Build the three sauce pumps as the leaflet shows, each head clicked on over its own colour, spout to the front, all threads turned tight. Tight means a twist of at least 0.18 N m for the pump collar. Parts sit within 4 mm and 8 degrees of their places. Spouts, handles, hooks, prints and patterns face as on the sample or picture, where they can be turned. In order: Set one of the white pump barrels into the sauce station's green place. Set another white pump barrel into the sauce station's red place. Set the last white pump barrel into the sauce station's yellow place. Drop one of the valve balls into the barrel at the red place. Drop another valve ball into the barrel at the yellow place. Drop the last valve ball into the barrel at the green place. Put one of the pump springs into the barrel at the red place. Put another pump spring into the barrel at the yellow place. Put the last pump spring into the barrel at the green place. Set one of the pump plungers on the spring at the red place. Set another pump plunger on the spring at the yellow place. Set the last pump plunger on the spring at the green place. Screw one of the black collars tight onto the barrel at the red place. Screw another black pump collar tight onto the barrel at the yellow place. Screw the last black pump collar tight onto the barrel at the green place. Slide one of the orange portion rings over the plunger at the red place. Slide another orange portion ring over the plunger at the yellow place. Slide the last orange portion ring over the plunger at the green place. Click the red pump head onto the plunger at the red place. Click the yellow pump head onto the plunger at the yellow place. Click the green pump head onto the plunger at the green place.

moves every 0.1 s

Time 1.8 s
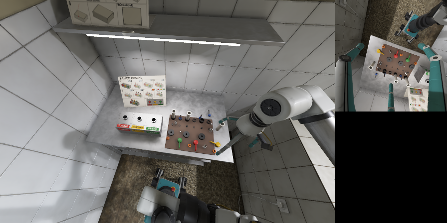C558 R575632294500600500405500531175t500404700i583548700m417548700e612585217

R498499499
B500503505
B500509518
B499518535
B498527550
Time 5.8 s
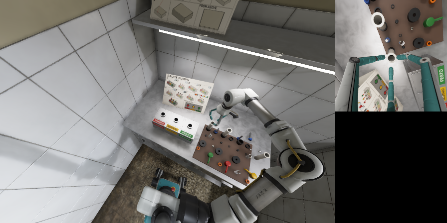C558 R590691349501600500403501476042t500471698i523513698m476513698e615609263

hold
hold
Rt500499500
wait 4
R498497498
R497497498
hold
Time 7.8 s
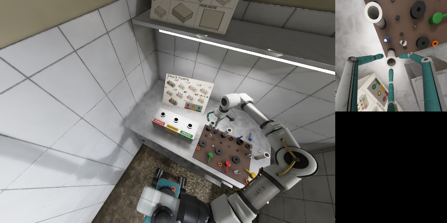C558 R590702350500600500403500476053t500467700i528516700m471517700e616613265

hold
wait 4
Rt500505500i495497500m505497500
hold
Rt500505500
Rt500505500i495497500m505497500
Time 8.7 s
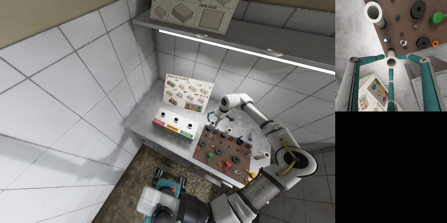C558 R590702350500600500403500476043t500472700i524514700m476514700e616613265

Rt500505500i495497500m505497500
Rt500505500
Rt500505500i495497500m505497500
Rt500505500i495497500m505497500
Rt500505500
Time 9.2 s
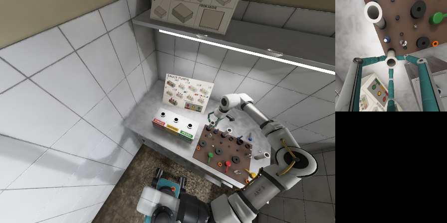C558 R590702350500600500403500476028t500479700i518510700m482510700e616613265

Rt500502499i497499499m503499499
Rt500506498i492495497m508496497
Rt500508497i488493496m512493496
R499495499i489493496
R499488499m510494496
R499476499e499496498
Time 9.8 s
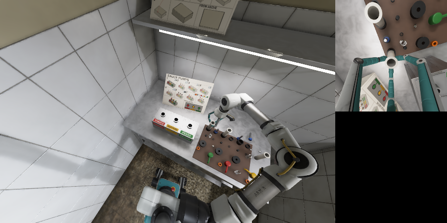C558 R590701350499600500403499476025t500481699i516509699m484510699e616612265

R498461499e497491496
R492449501e493488499
R481443503e492494506
R473449504e495507513
R473464505e499519518
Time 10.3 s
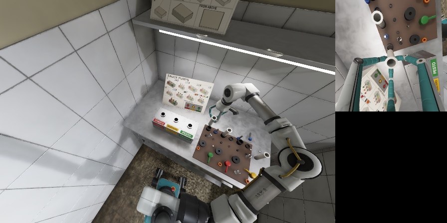C558 R585681351500600500403500476025t500481699i516509699m483509699e613609266

R476477504499499500500e503531521
R480484504e505544525
R487489502500500500500e506544521
Re504530513
hold
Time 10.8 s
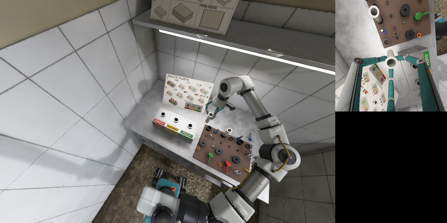C558 R578674352499600500403499475025t500481699i516509699m483509699e615624274

hold
hold
hold
hold
hold
R500498498 B500500501
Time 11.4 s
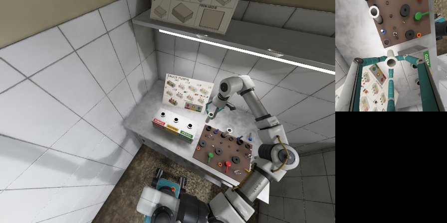C558 R578673352500600500403500475025t500481699i516509699m483509699e615624274

R505499495500501500500i489494496m511495497 B500501504
R510499492500502500500 B500503508
R516499489500503500500 B500505512
R520498487500504500500 B500506515
R524498484500505500500e517507482 B500506518
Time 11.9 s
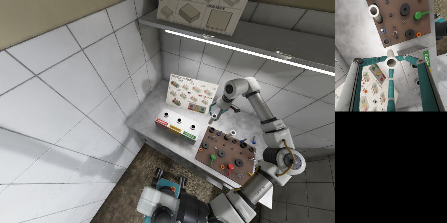C558 R584674348499600500402499479025t500481699i516510699m484510699e618624269

R527498482500505500500 B499507520
R530499480500505500500 B499507521
R530499478499505500500 B500507521
R530499478499505499500e517508476 B500507520
R528499479500505500500 B500507519
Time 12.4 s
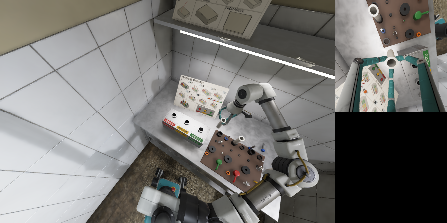C558 R598674340499600500401499487025t500481699i516510699m484510699e626626259

R525498480500505500500 B500507518
R521498482500504500500 B500506515
R517498485500503499500 B500504512
R512498489500502499500 B500503509
R508499493 B500501505
